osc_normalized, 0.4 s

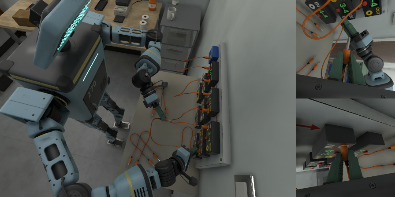R 643 -219 187, 63 60 -50, 1 -64 -76, 12. L 468 -120 271, 65 -63 -42, -1 -56 83, 13. Base. Camera 449 -366 896, -10 46 -88, 98 22 0

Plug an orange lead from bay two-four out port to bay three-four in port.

[-0.074, -0.002, 0.000, -0.002, -0.007, -0.001, 0.54, 0.000, 0.000, 0.000, 0.000, 0.000, 0.000, 1.00, 0.003, 0.000, 0.002]
